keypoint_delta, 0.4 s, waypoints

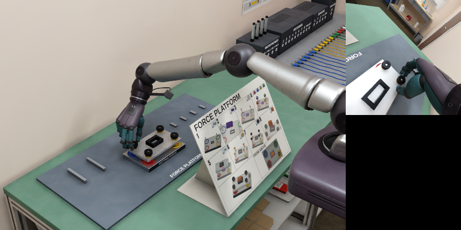R -124 880 1228, -1 100 0, -48 0 -88, 35, tips 15 22 125, 24 72 125, 7 72 125, -10 40 66, -22 39 59. Base. Camera 951, 1 53 85, 100 -1 0

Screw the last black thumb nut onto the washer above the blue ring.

R499501498493500486508500514t500507500i500491500m500491500r500500500l500500500 B500500500
